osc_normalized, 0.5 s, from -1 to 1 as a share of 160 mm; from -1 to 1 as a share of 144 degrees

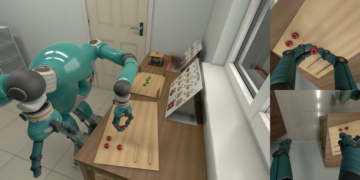R 365 -471 251, 0 0 -100, 0 100 0, 126, tips 0 -75 146, 12 74 147, -12 74 147. L 469 -183 83, 1 -1 -100, 61 79 0, 14, tips 0 16 145, 12 -15 146, -12 -17 146. Base. Camera 669 -655 666, -24 79 -57, 95 31 3

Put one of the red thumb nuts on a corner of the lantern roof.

[0.000, 0.000, 0.000, 0.000, 0.000, 0.000, -1.00, 0.000, 0.000, 0.000, 0.000, 0.000, 0.000, 0.000, 0.000, 0.000, 0.012, 0.327, 0.334, 0.001, 0.001, 0.051, 1.00, 0.000, 0.000, 0.000, 0.000, 0.000, 0.000, 0.000, 0.000, 0.000, 0.000, 0.000, 0.000]
